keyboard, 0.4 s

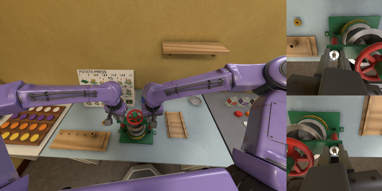R 41 474 244, 0 100 0, 99 0 16, 22. L -128 475 252, 0 100 0, 97 0 -25, 22. Base. Head -6 49. Camera 670, 0 75 66, 100 0 0

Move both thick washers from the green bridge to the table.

R> s1 x22 L> r1 x22
